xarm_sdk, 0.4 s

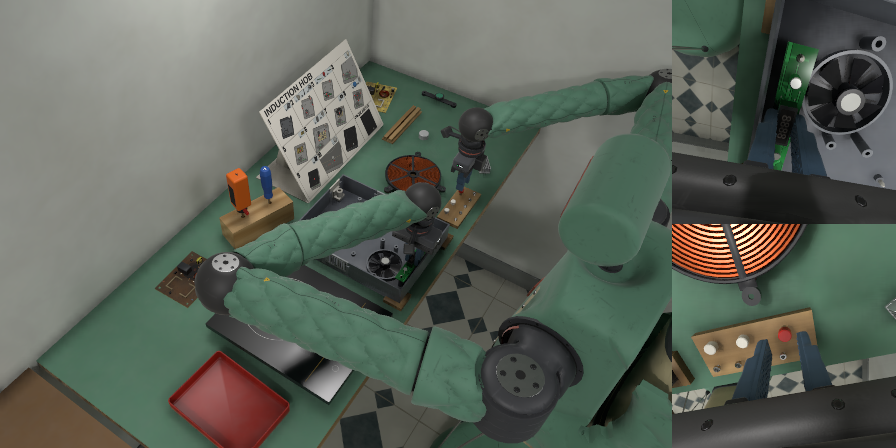R 523 -399 61, 0 0 -100, 11 -99 0, 27. L 474 -88 58, 0 0 -100, 99 12 0, 15. Base. Camera 1 787 1289, 42 -51 -75, -76 -64 0
right.set_servo_cartesian([523.5, -398.8, 61.4, 180.0, 0.1, 6.3])
right.set_gripper_position(208)
left.set_servo_cartesian([474.3, -87.8, 57.8, -180.0, 0.1, 96.7])
left.set_gripper_position(116)
base.move(0.0, 0.0, 0.0)

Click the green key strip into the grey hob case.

right.set_servo_cartesian([524.1, -399.1, 59.0, 180.0, 0.1, 6.3])
left.set_servo_cartesian([474.6, -88.0, 51.5, -180.0, -0.2, 96.8])
left.set_gripper_position(2)
